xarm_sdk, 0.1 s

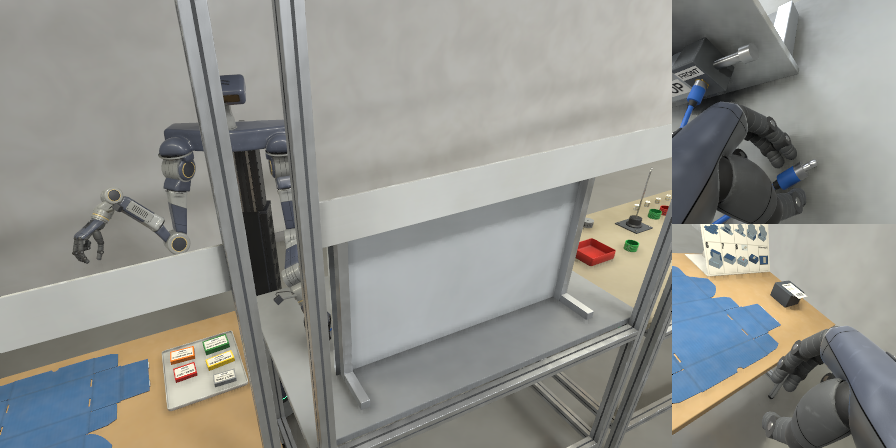R 410 -454 1102, 32 8 -94, 77 -60 21, 28, tips 15 25 124, 24 68 125, 6 68 125, -10 40 66, -21 39 59. L 569 347 855, 11 -5 -99, -60 -80 -3, 27, tips 15 -25 124, 24 -68 125, 6 -68 125, -10 -40 66, -22 -39 59. Base. Camera 1693 519 1917, -88 -6 -48, -5 100 -5
right.set_servo_cartesian([409.9, -453.9, 1101.5, 167.3, -14.8, 55.7])
right.set_gripper_position(244)
right.move_thumb(14.9, 25.4, 124.3)
right.move_index(23.6, 68.0, 125.2)
right.move_middle(6.4, 67.9, 125.3)
right.move_ring(-9.6, 39.7, 66.3)
right.move_little(-21.2, 39.3, 59.3)
left.set_servo_cartesian([569.2, 347.1, 855.1, -178.5, -7.1, -37.3])
left.set_gripper_position(242)
left.move_thumb(14.9, -25.5, 124.3)
left.move_index(23.8, -67.9, 125.5)
left.move_middle(6.2, -67.6, 124.9)
left.move_ring(-9.8, -40.3, 65.9)
left.move_little(-21.6, -38.9, 59.4)
base.move(0.0, 0.0, 0.0)

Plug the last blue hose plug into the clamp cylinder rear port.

right.set_servo_cartesian([410.5, -453.7, 1101.3, 167.3, -14.7, 55.7])
right.set_gripper_position(243)
right.move_thumb(14.9, 25.2, 124.5)
right.move_index(23.6, 68.1, 125.2)
right.move_middle(6.4, 67.8, 125.3)
right.move_ring(-9.7, 39.7, 66.4)
right.move_little(-21.0, 39.2, 59.3)
left.set_servo_cartesian([569.0, 347.1, 853.6, -178.6, -7.0, -37.3])
left.set_gripper_position(203)
left.move_thumb(14.9, -29.5, 124.3)
left.move_index(23.7, -63.9, 125.5)
left.move_middle(6.2, -64.6, 124.9)
left.move_ring(-9.9, -40.6, 65.3)
left.move_little(-21.5, -39.4, 59.4)
base.move(0.0, -0.1, 0.0)
